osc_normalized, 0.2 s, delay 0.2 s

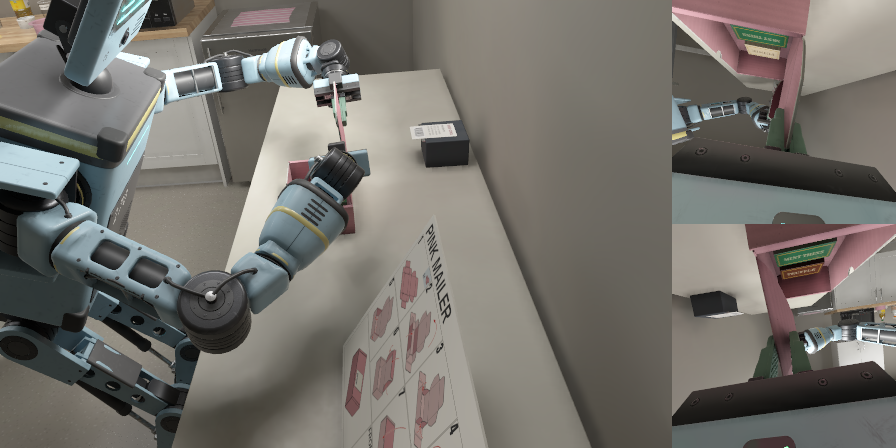R 556 27 1011, 5 93 -37, -100 3 -7, 17. L 568 221 1013, 0 -91 -42, 100 -3 7, 2. Base. Camera 542 -958 1537, -1 82 -57, 99 -5 -9

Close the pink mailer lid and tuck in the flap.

[0.000, 0.000, 0.000, 0.000, 0.000, 0.000, 1.00, 0.000, 0.000, 0.000, 0.000, 0.000, 0.000, 1.00, 0.000, 0.000, 0.000]
